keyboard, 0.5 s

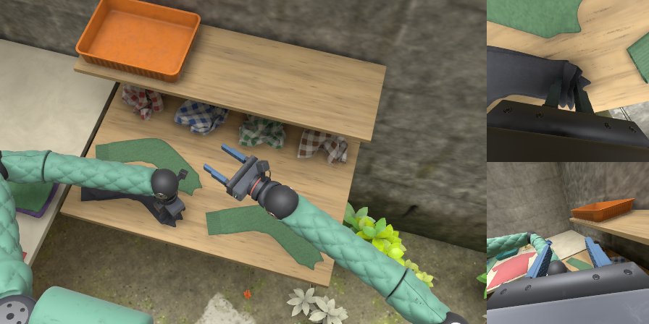R -62 1305 693, -80 0 60, 60 0 80, 65. L -224 1689 703, 0 100 0, 68 0 -73, 24. Base. Camera 1705, 0 89 46, 100 -1 0

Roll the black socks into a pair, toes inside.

L> a6 w7 x19
